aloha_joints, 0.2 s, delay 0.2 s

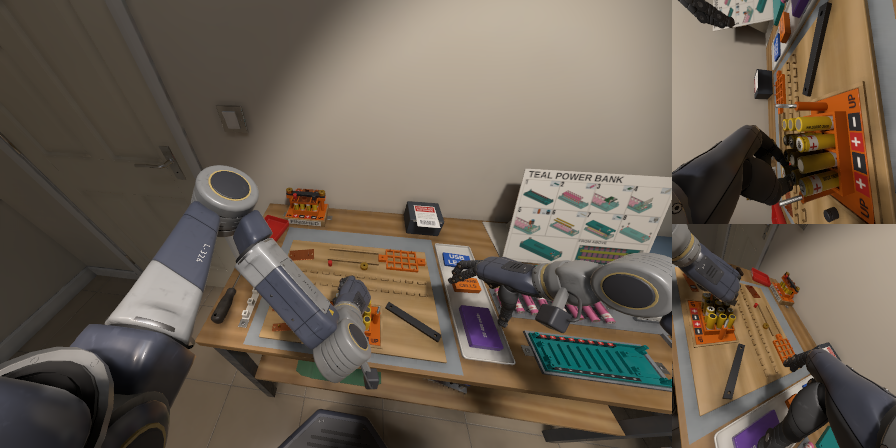R joints 90 96 -93 120 100 -48 -11, 390 -264 1006, 0 0 -100, 79 61 0, 96, tips 15 -12 123, 24 106 124, 6 106 125, -9 40 66, -21 39 59. L joints 1 91 -124 118 30 -94 75, 398 34 920, 45 50 -74, -74 67 0, 3, tips 14 -35 124, 15 -61 125, 7 -45 63, -10 -43 56, -22 -42 51. Torso joints 592. Base. Camera 114 9 1458, 72 9 -69, 13 -99 0
[0.016, 1.585, -2.158, 2.057, 0.515, -1.636, 1.314, 0.03, 0.014, -0.035, 0.124, 0.015, -0.061, 0.125, 0.007, -0.045, 0.063, -0.010, -0.043, 0.056, -0.022, -0.042, 0.051, 1.578, 1.676, -1.625, 2.100, 1.747, -0.835, -0.189, 1.00, 0.015, -0.012, 0.123, 0.024, 0.106, 0.124, 0.006, 0.106, 0.125, -0.009, 0.040, 0.066, -0.021, 0.039, 0.059, 0.592, 0.000, 0.000, 0.000]

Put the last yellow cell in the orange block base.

[0.042, 1.537, -2.129, 2.055, 0.478, -1.661, 1.270, 0.07, 0.014, -0.033, 0.124, 0.015, -0.064, 0.125, 0.007, -0.045, 0.063, -0.011, -0.043, 0.055, -0.021, -0.041, 0.052, 1.449, 1.710, -1.697, 2.070, 1.609, -0.750, 0.041, 0.91, 0.015, -0.004, 0.125, 0.024, 0.100, 0.125, 0.006, 0.100, 0.125, -0.010, 0.040, 0.066, -0.021, 0.039, 0.059, 0.591, 0.000, 0.000, 0.000]
